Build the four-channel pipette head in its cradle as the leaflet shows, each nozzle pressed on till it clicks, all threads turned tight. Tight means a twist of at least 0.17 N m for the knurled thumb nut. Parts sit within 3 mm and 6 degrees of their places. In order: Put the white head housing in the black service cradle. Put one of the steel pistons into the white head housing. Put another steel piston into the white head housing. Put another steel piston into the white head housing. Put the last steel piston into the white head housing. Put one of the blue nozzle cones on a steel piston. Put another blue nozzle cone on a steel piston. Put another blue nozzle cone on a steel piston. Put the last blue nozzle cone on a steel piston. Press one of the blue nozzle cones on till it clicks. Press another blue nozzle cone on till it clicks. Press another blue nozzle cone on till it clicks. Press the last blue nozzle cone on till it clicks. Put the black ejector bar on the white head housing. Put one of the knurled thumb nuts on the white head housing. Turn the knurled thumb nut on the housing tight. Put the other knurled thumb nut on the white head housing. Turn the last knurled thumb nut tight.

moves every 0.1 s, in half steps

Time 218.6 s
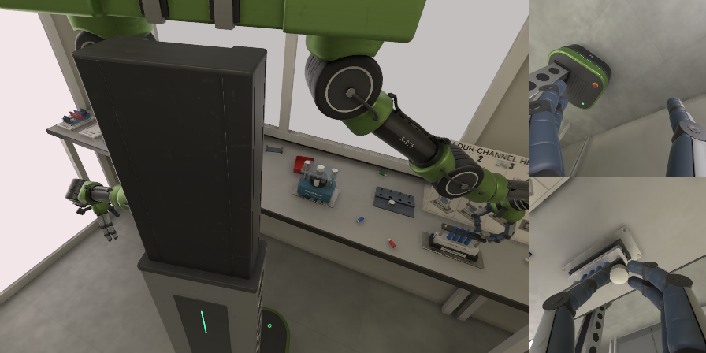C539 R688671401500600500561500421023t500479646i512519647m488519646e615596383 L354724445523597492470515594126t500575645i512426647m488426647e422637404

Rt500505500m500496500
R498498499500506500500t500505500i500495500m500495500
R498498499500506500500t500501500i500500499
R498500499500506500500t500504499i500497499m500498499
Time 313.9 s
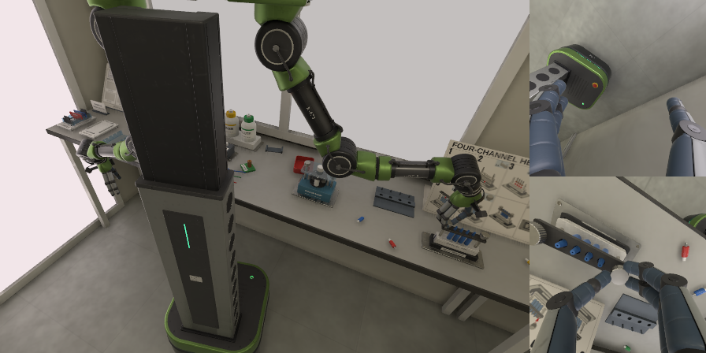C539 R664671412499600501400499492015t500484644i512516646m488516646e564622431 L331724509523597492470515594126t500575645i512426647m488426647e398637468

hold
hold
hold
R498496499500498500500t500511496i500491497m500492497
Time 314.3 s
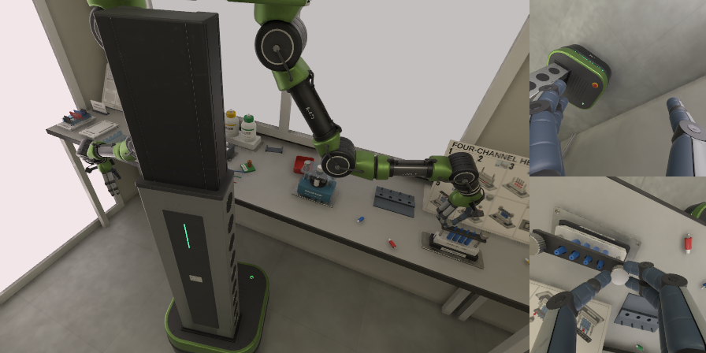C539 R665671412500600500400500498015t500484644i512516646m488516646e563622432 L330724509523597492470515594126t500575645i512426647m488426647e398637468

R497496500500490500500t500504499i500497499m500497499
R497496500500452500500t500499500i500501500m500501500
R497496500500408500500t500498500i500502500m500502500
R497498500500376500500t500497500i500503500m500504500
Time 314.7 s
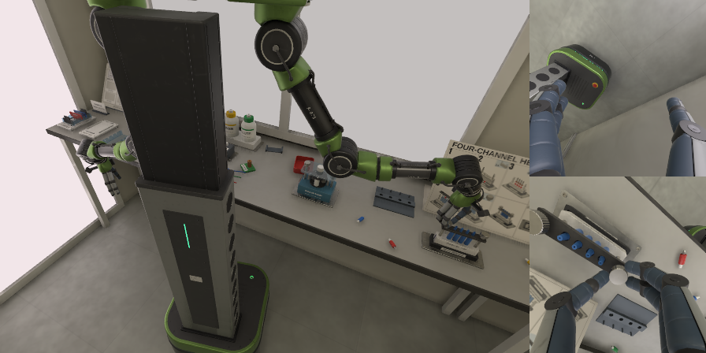C539 R664671413499600500406499465020t500480645i512518647m488517646e565621430 L330724509523597492470515594126t500575645i512426647m488426647e398637468

R497496500501364498500
R497498500501364498500t500499499
R498496499501364498500
R498498499501364498500
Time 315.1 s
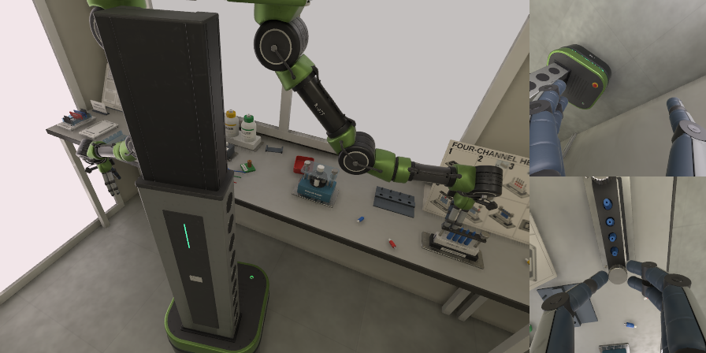C539 R664671412500600499462499407024t500479644i512520647m488520646e574613424 L330724509523597492470515594126t500575645i512426647m488426647e398637468

R499496502503370500500i500501500
R498496503502408501500t500501500
Ri500501500
R497498500500486500500t500499501i500501500m500501500
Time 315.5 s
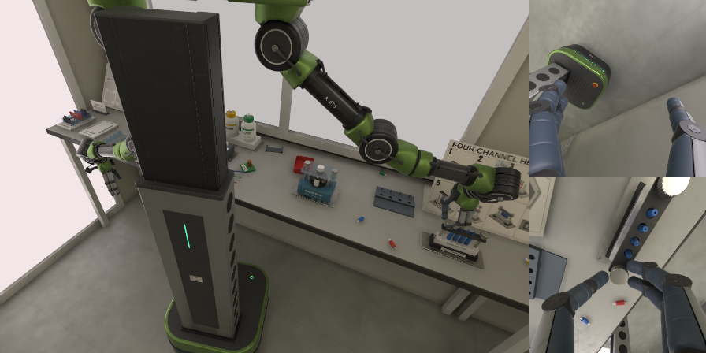C539 R664671413500600500512500401023t500480644i512521647m488520646e585600421 L331723509523597492470515594126t500575645i512426647m488426647e398637468

hold
hold
R497498498500504500500t500503501i500496500m500497501
Rt500504500i500495500
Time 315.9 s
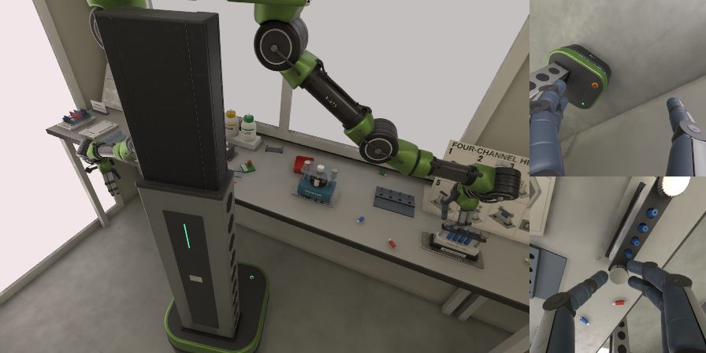C539 R664671413500600500512500401023t500480646i512519647m488520647e585600421 L330724509523597492470515594126t500575645i512426647m488426647e398637468

R498500499500506500500t500505500i500495500m500496500
R497500500500506500500t500503500i500495500m500494500
R497498500500506500500t500499500i500499500m500494500
R497498500500512500500t500501500i500499500m500499500
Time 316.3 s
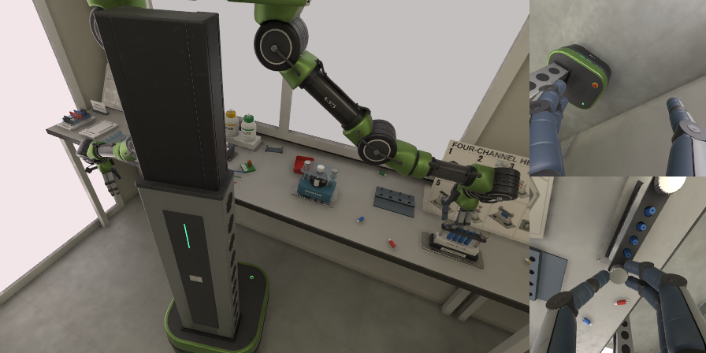C539 R664671413500600500508500400019t500481646i512517647m488516648e584601421 L330724509523597492470515594126t500575645i512426647m488426647e398637468

R500500500500548500500t500508497i500494498m500496498
R500500500500590500500t500514495i500490496m500492496
R498500499500622500500t500517493i500487495m500488495
R498498499498632499500
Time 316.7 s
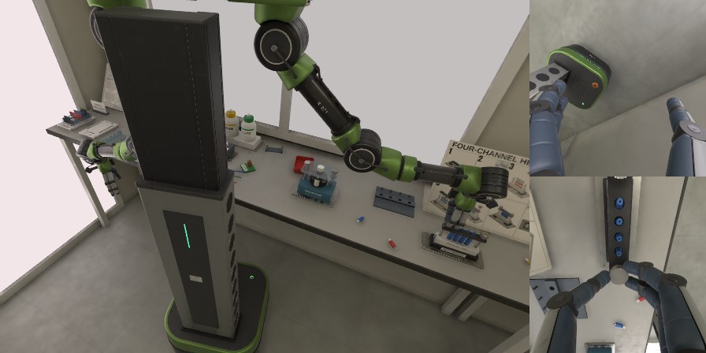C539 R664671412499600499457499410015t500483645i512516646m488515646e577610423 L330724509523597492470515594126t500575645i512426647m488426647e398637468

R498498499500634497500
R500498500500634497500
R498498499500634497500
R498498499500628497500
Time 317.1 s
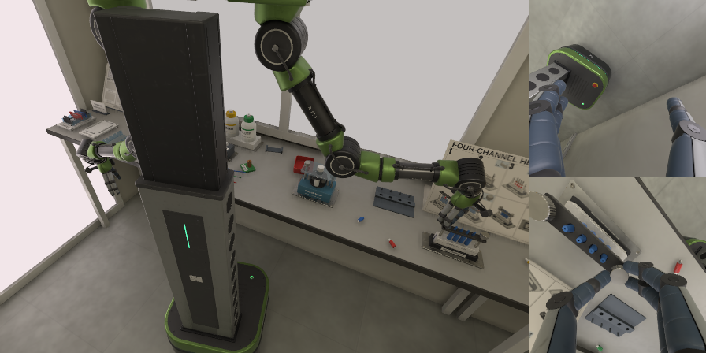C539 R664672412499600500405499469015t500483645i512516646m488515646e566620429 L330724509523597492470515594126t500575645i512426647m488426647e398637468

R500498500500590497500
hold
R500498500498514499500
hold
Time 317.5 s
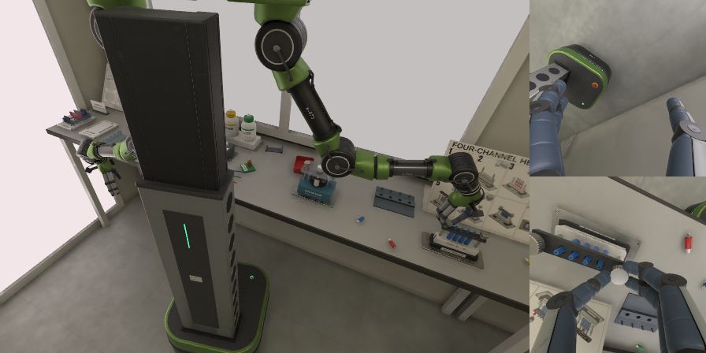C539 R665672412500600500400500498015t500483645i512516646m488515646e563622432 L330724509523597492470515594126t500575645i512426647m488426647e398637468

hold
R498496499500498500500t500512496i500490497m500491497
R498496499500488500500t500504499i500497499m500497499
R497496498500450500500t500499500i500501500m500501500
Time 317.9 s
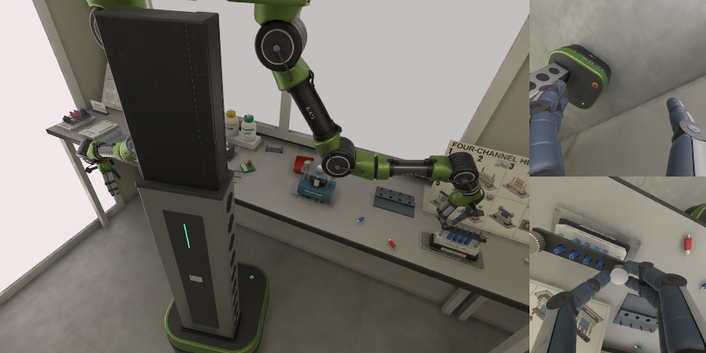C539 R665671413500600500400500494017t500482645i512516647m488516647e563622432 L330724509523597492470515594126t500575645i512426647m488426647e398637468

R496496499500408500500t500498500i500502500m500502500
R497496500500376500500t500497500i500503500m500503500
R499496502501366498500t500498500i500503500m500504500
R498498499501362498500m500503500
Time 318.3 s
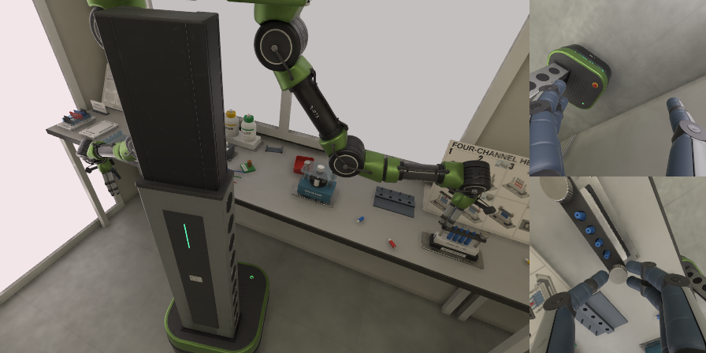C539 R664671413499600499428499430023t500479645i512519647m488519647e568618427 L330724509523597492470515594126t500575645i512426647m488426647e398637468

R497498500503362500500i500502500m500503500
R497498500502362501500t500499500i500502500
R499496502502372501500
R499496502503410500500t500499500
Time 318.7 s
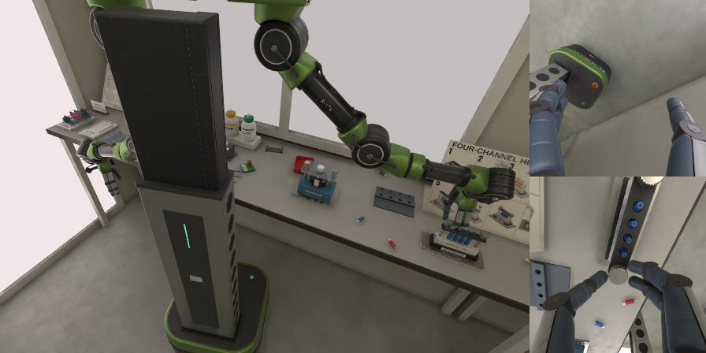C539 R664671413500600499500499400026t500478645i512521647m488521647e581605422 L331723509523597492470515594126t500575645i512426647m488426647e398637468

R497496500503454500500
hold
R496496499
hold
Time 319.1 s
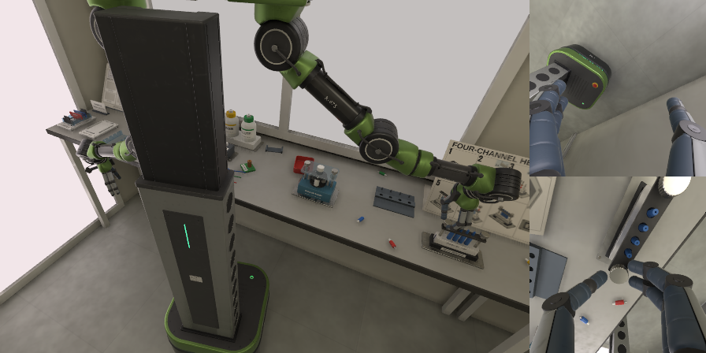C539 R664671413500600500512500401027t500478646i512522647m488521647e585600421 L330724509523597492470515594126t500575645i512426647m488426647e398637468

hold
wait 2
R500500500
R500500500498500499500
hold
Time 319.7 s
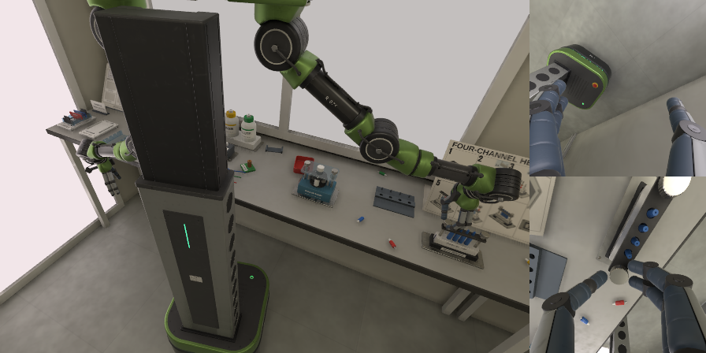C539 R664671413500600500512500401027t500478646i512522647m488521647e585600421 L331723509523597492470515594126t500575645i512426647m488426647e398637468

hold
hold
R498498499500502500500t500505500i500494500m500495500
R498498499500504500500
R498500499500506500500t500505500i500494500m500495500
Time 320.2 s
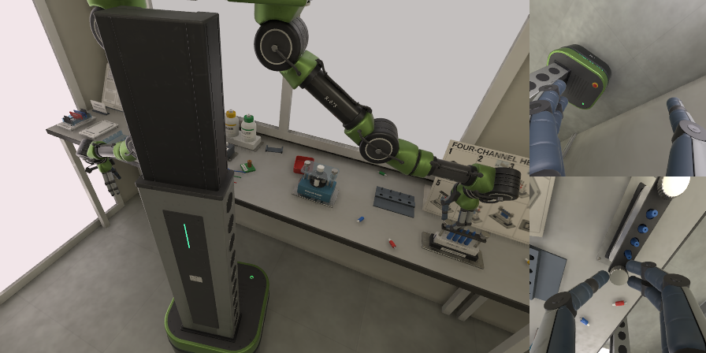C539 R664671413500600500511500401020t500481646i512518647m488518647e585600421 L331724509523597492470515594126t500575645i512426647m488426647e398637468

R496500499500506500500t500501500i500494500m500495500
R496500499500506500500i500494500m500499500
R497500500500512500500t500505499i500497499m500497499
R498500499500548500500t500512496i500493497m500493497
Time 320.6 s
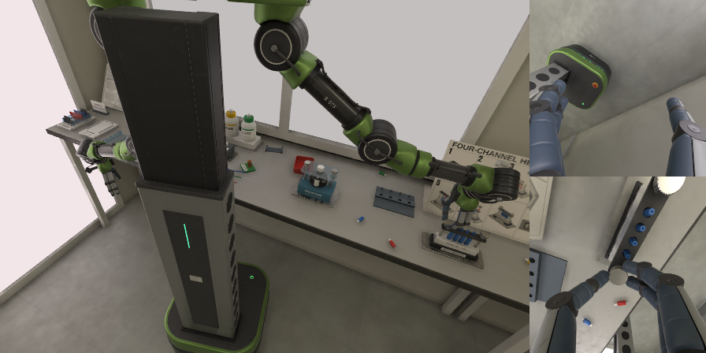C539 R664671413500600499507499400018t500481646i512515648m488517647e584601421 L330723509523597492470515594126t500575645i512426647m488426647e398637468

R498500499500590500500t500517493i500489495m500488495
R498498499500622500500t500517493i500488495m500488495
R500498500501632498500i500488495m500487495
R499498502501634498500
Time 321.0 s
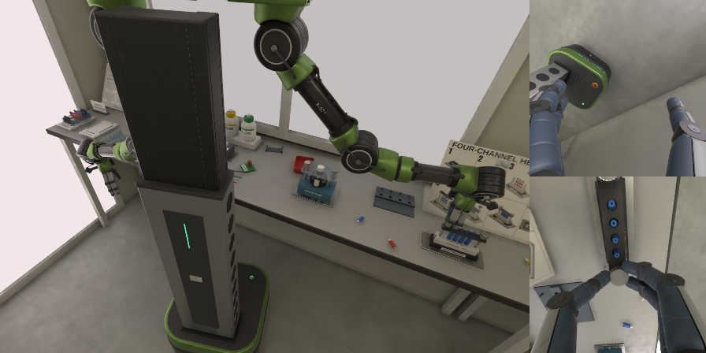C539 R664672412499600499448499415015t500483645i512514647m488516646e574613424 L330724509523597492470515594126t500575645i512426647m488426647e398637468

R499498502500634497500
R498498499500636497500
R498498499500628497500
R500498500500590497500
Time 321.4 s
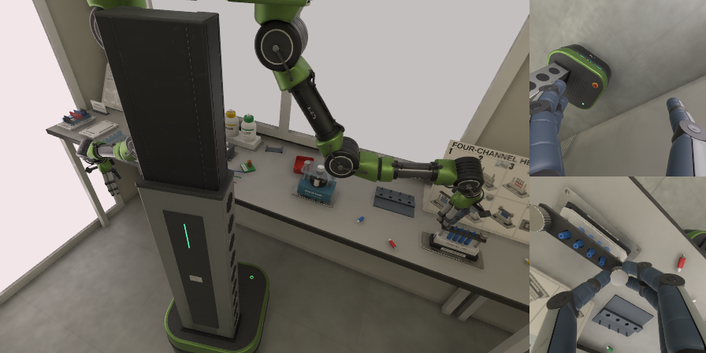C539 R664672412499600500402499478015t500483645i512514647m488516646e565621430 L331723509523597492470515594126t500575645i512426647m488426647e398637468

R500498500500546497500
hold
Rt500511496i500492497m500491497
hold
Rt500509497i500493498m500493498
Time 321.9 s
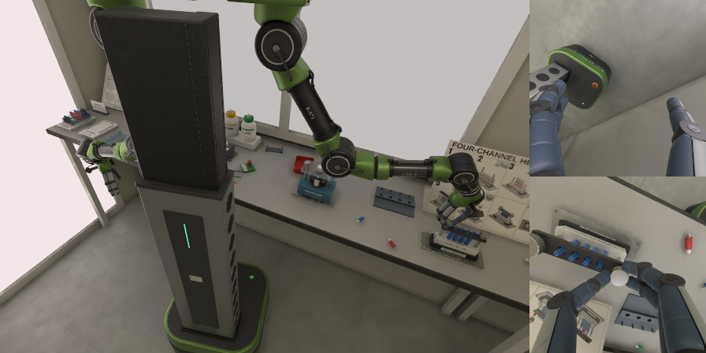C539 R665672412500600500400500498015t500483645i512515647m488517646e563622432 L330724509523597492470515594126t500575645i512426647m488426647e398637468

R498496499500498500500t500503499i500497499m500497499
R497496500500488500500t500499500i500501500m500501500
R497496500500450500500t500498500i500502500m500502500
R497498500500408500500t500497500i500503500m500503500
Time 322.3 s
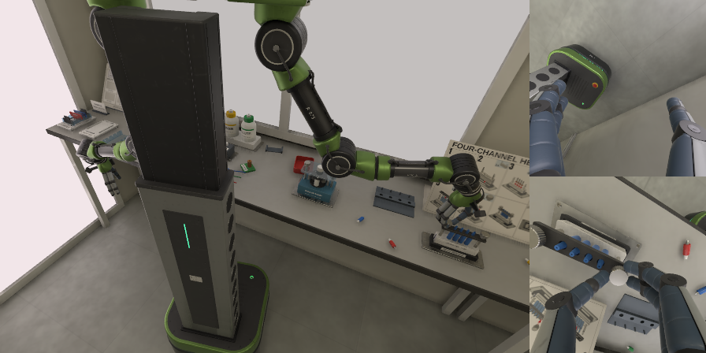C539 R664672412499600500402499482020t500480646i512517647m488518647e564622431 L330724509523597492470515594126t500575645i512426647m488426647e398637468

R497498500500378500500t500497500i500503500m500504500
R499498502501366498500m500503500
R500496500501364498500
R500496500501362498500i500503500
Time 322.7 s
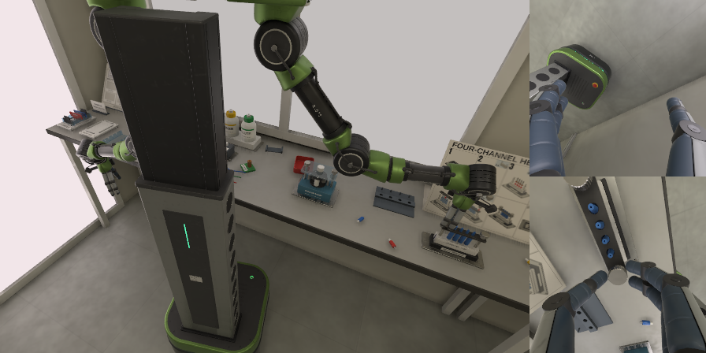C539 R664672413500600499444499417025t500478646i512519647m488521647e571615426 L330724509523597492470515594126t500575645i512426647m488426647e398637468

R498496499501364498500
R497498500502370501500
R496496502502410501500
R498496503502452501500
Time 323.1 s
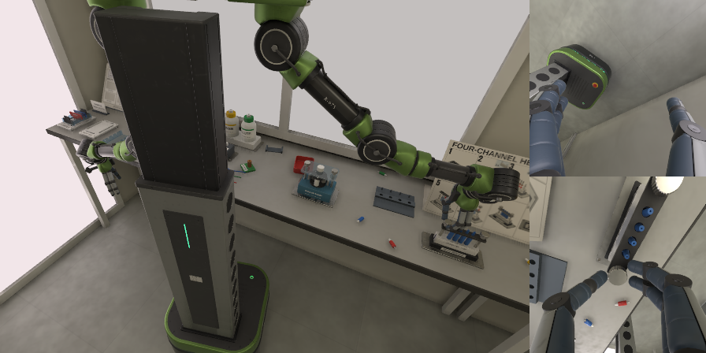C539 R664672413500600500510500400026t500478646i512521647m488521647e584601421 L331723509523597492470515594126t500575645i512426647m488426647e398637468

hold
hold
hold
R498498499500504500500t500504500i500495500m500495500
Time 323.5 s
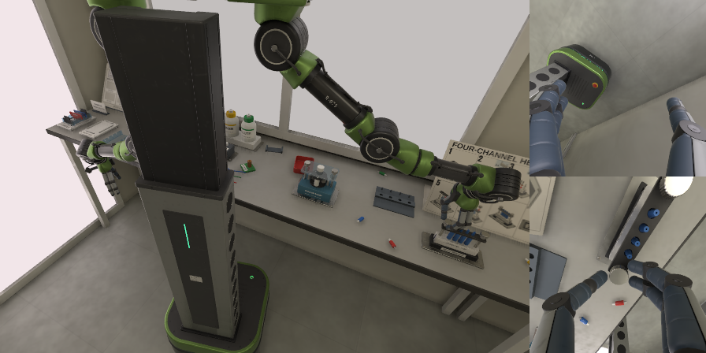C539 R664672413500600500513500401026t500478646i512521647m488521647e586599421 L330724509523597492470515594126t500575645i512426647m488426647e398637468

R498498499500506500500t500505500i500494500
R498498499500506500500t500505500i500494500m500495500
R498498499500506500500t500501500i500494500m500495500
R497498500500506500500i500498500m500497500
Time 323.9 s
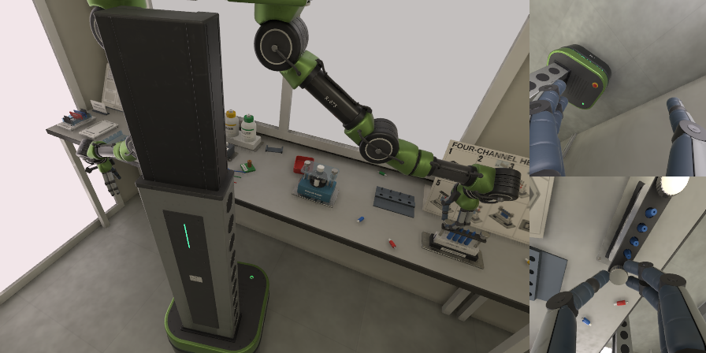C539 R664672413500600500509500400018t500481646i512516648m488517647e585600421 L330723509523597492470515594126t500575645i512426647m488426647e398637468

R497500500500512500500t500507497i500495497m500495498
R498500499498548499500t500514495i500491496m500492497
R500500500498590499500t500518493i500487495m500488495
R498498499498622499500
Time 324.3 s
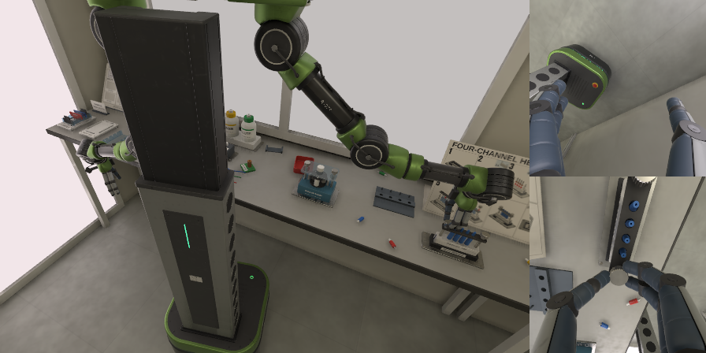C539 R664672413499600499476499403015t500483645i512515647m488516647e580606422 L331723509523597492470515594126t500575645i512426647m488426647e398637468

R497498500501632498500
R498498499501634498500m500488495
R500498500501634498500
R500498500500636497500
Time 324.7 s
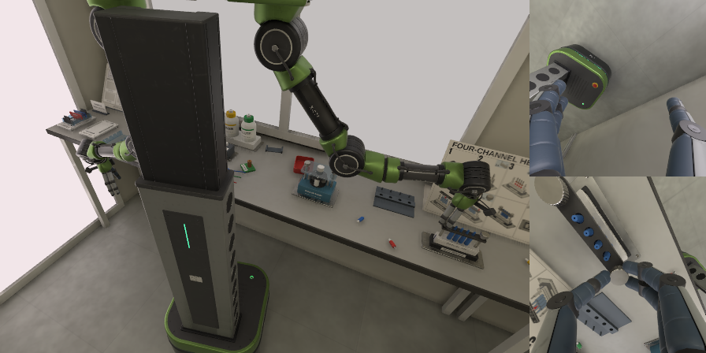C539 R664672412498600500413499450015t500483645i512515647m488516646e568618427 L330724509523597492470515594126t500575645i512426647m488426647e398637468

R500498500500628497500
R500498500500590497500
hold
R500498500498514499500
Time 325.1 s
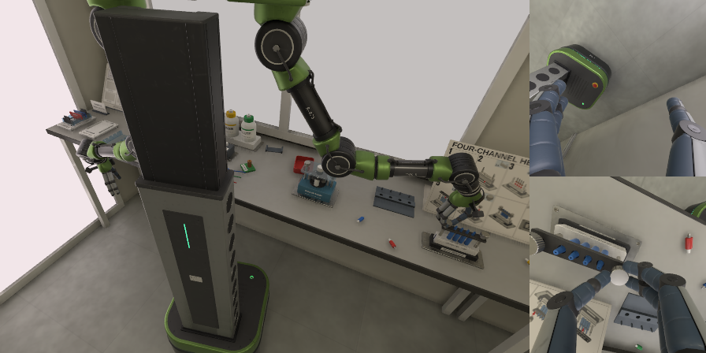C539 R665672412500600501400500498015t500483645i512515647m488516646e564622432 L330724509523597492470515594126t500575645i512426647m488426647e398637468

Rt500510496i500491497m500491497
hold
Rt500508497i500493497m500493497
R498496499500496500500t500503499i500498499m500498499
R498496499500488500500t500499500i500501500m500501500
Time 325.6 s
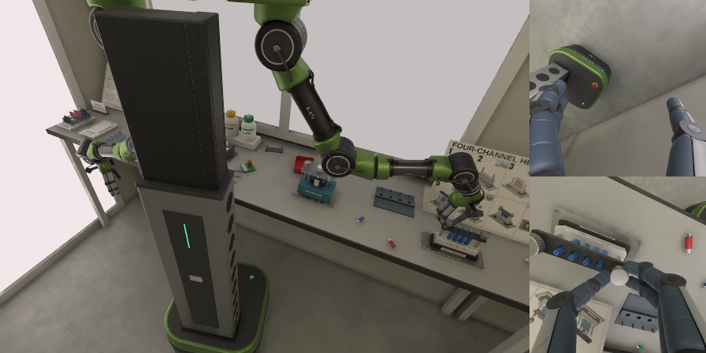C539 R665672412500600500400500498016t500483645i512516647m488517646e564622432 L330724509523597492470515594126t500575645i512426647m488426647e398637468

R497496500500450500500t500498500i500502500m500502500
R497498500500408500500t500497500i500503500m500503500
R497498500500378500500t500497500i500503500m500504500
R499498502501366498500t500497500m500503500
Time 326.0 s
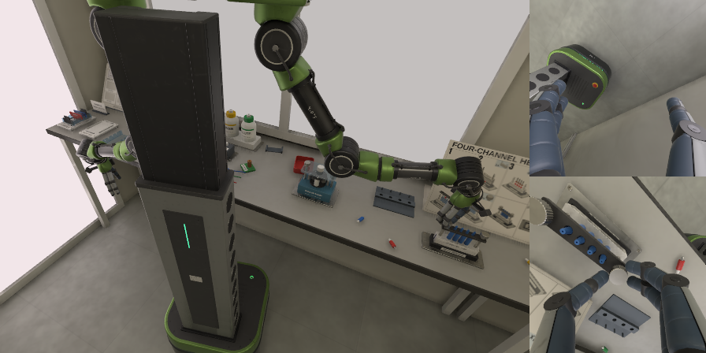C539 R664672413499600499411499455023t500479645i512519647m488520647e566620429 L330724509523597492470515594126t500575645i512426647m488426647e398637468

R498498499501364498500t500499500i500502500
R500496500503362500500i500502500
R498496499503362500500
R497496500503370500500t500499500
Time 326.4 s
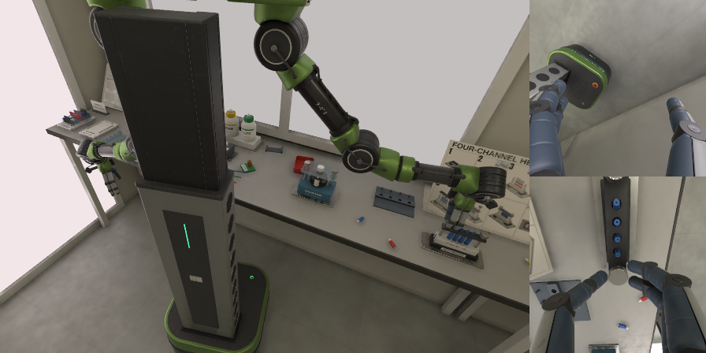C539 R664672413500600499473499404026t500478645i512521647m488521647e578609423 L330724509523597492470515594126t500575645i512426647m488426647e398637468

R496496502503410500500
R496496502500454500500
R496496502500486500500
hold
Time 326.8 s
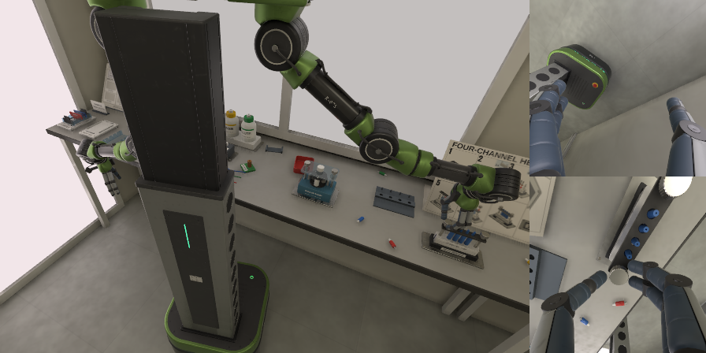C539 R664672413500600500512500401027t500477645i512522647m488521647e585600421 L331723509523597492470515594126t500575645i512426647m488426647e398637468

hold
R498500499500504500500t500504500i500495499m500496500
R500500497t500505500i500494499m500495500
R500500497500506500500t500505500i500494500m500495500
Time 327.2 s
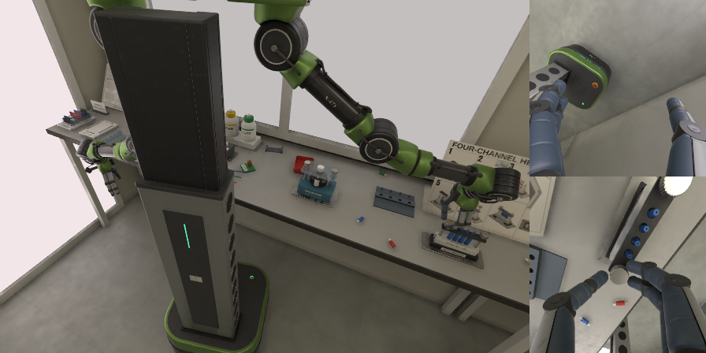C539 R664672413500600500511500401022t500480645i512518647m488519647e585600421 L330724509523597492470515594126t500575645i512426647m488426647e398637468

R498498499500506500500t500505500i500495500m500495500
R497498500500506500500t500500499i500498500m500495500
R497498500500512500500t500504499i500497499m500497499
R498500499500548500500t500510496i500493497m500493497
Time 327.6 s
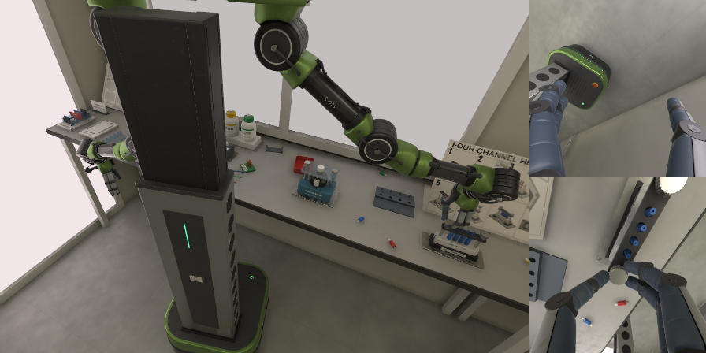C539 R664672413500600500507500400018t500481645i512516647m488516647e585601421 L330724509523597492470515594126t500575645i512426647m488426647e398637468

R500500500498590499500t500516493i500489495m500489495
R500498500498622499500t500516493i500489495m500488495
R500498500500632500500i500489496
R498498499501634498500
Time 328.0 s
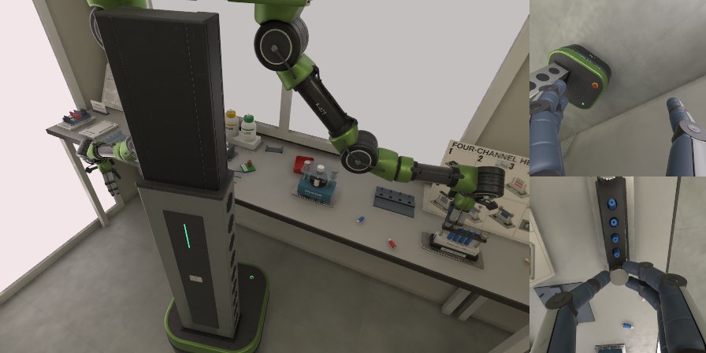C539 R665672413499600499448499415015t500483644i512515646m488516646e574613425 L330724509523597492470515594126t500575645i512426647m488426647e398637468

R498498499501634498500
R498498499500634497500
R500498500500626497500
R500496500500590497500
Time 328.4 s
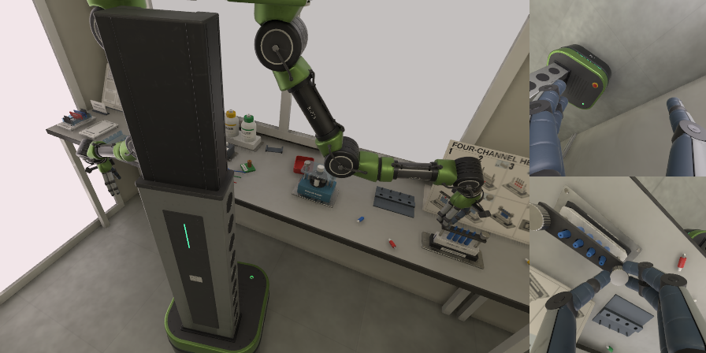C539 R665672412499600500402499478015t500483644i512515646m488516646e565621430 L330724509523597492470515594126t500575645i512426647m488426647e398637468

R500496500
hold
hold
hold
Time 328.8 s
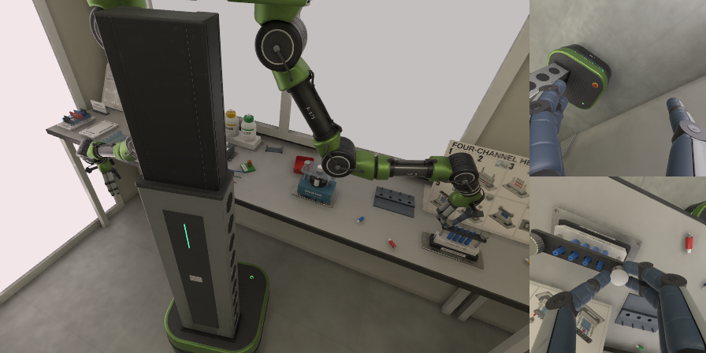C539 R665672412500600500400500498015t500483644i512515646m488516646e564622432 L331723509523597492470515594126t500575645i512426647m488426647e398637468

hold
hold
R497496500
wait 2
R497494500500498500500t500511496i500491497m500490496
R497494500500488500500t500504499i500497499m500497499
R497494500500450500500t500499500i500501500m500501500
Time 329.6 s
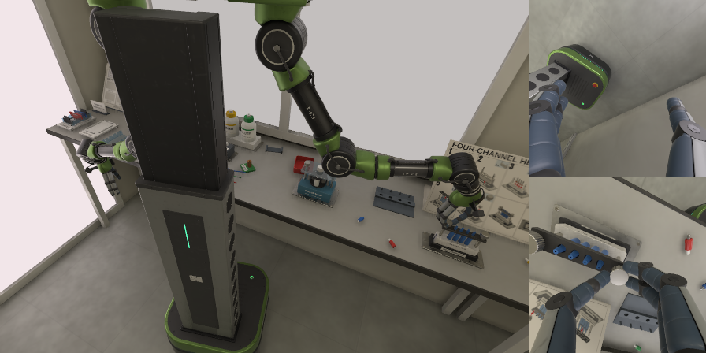C539 R665672413499600500400499494017t500482645i512516646m488516646e564622432 L331723509523597492470515594126t500575645i512426647m488426647e398637468

R494496501500408500500t500498500i500502500m500502500
R497496500500378500500t500497500i500503500m500503500
R497496500501366498500m500503500
R498498499501364498500
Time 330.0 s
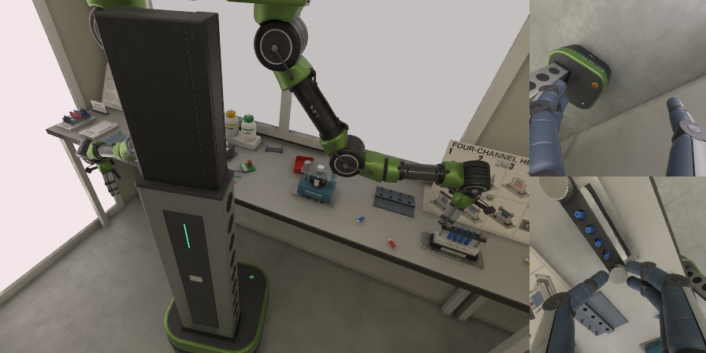C539 R664672413499600499428499430023t500479645i512519646m488519647e568618427 L330724509523597492470515594126t500575645i512426647m488426647e398637468

R498498499501362498500i500502500m500503500
R500498500501364498500i500502500
R499496502503370500500t500499500i500502500
R496496502503410500500
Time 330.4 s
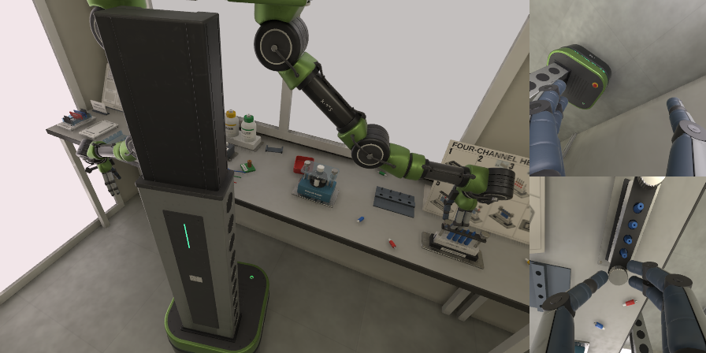C539 R664672413500600499501499400025t500478645i512521646m488521647e581605422 L331723509523597492470515594126t500575645i512426647m488426647e398637468

R496494502502454501500
hold
hold
R497498500500500500500
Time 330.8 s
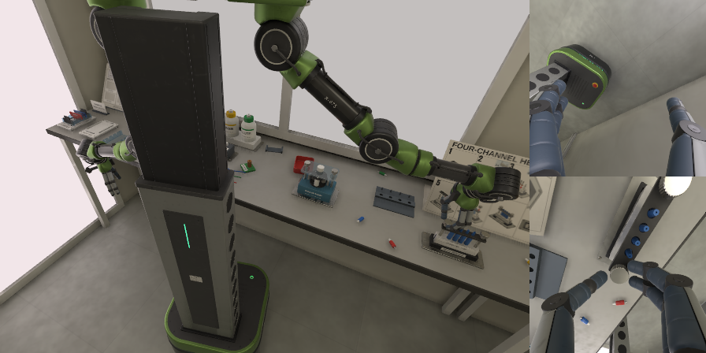C539 R664671413500600500512500401026t500478645i512521646m488522647e585600421 L330724509523597492470515594126t500575645i512426647m488426647e398637468

R498500499t500503500i500496500m500496500
R498500499500502500500t500504500i500495500m500495500
R497500498500504500500m500495500
R497498498500506500500t500504500i500495500m500495500
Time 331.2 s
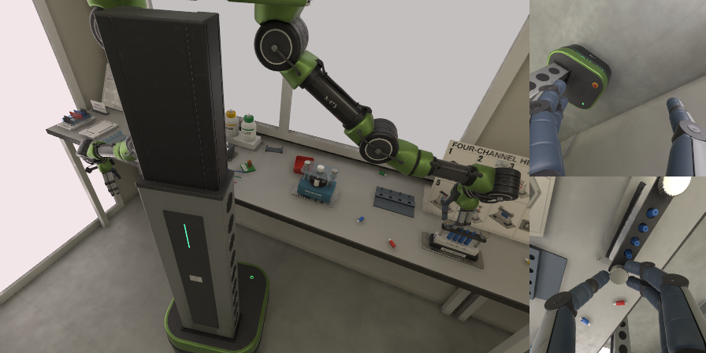C539 R664671413500600500511500401019t500481645i512517647m488517647e585600421 L331723509523597492470515594126t500575645i512426647m488426647e398637468

R497498500500506500500t500499500i500499500m500495500
R497498500500506500500t500502499i500498499m500498499
R497500500500512500500t500508497i500494498m500494498
R498500499500548500500t500515495i500489496m500490496
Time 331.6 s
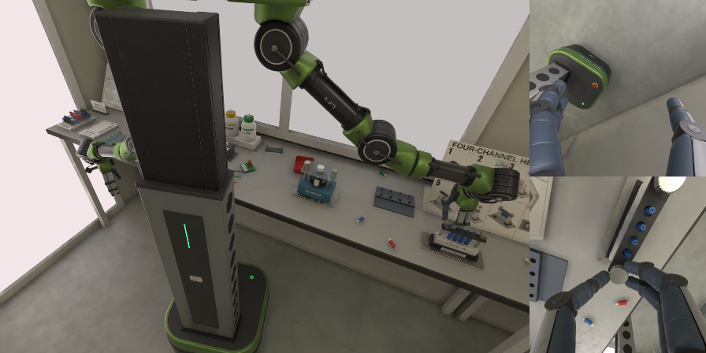C539 R664672413500600500505500400017t500482645i512516646m488516647e584601421 L331723509523597492470515594126t500575645i512426647m488426647e398637468

R498500499498590499500t500515494i500488495m500488495
R498498499498622499500t500515494m500488495
R500498500501632498500
R500498500501634498500
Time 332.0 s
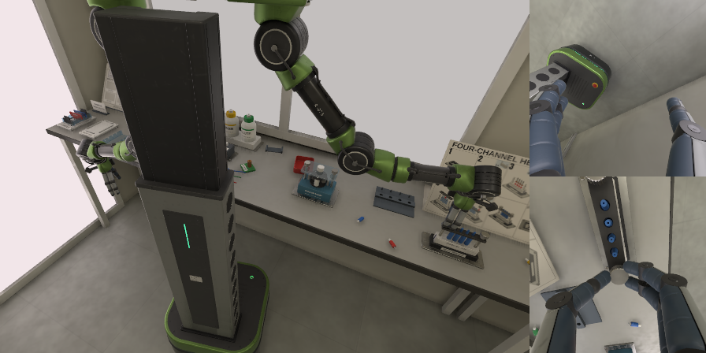C539 R664672413499600499440499420015t500483644i512515646m488515646e573613425 L330724509523597492470515594126t500575645i512426647m488426647e398637468

R500498500501634498500
R498498499498636499500
R498498499500628497500
R500498500500590497500
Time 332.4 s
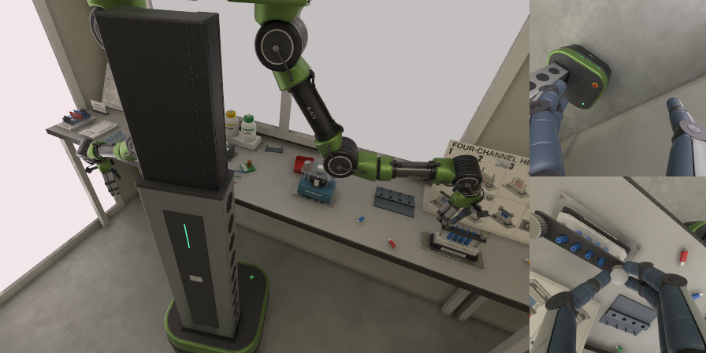C539 R664672412499600500401499486015t500483644i512515646m488515646e565621430 L331723509523597492470515594126t500575645i512426647m488426647e398637468

R500498500500546497500
hold
hold
hold
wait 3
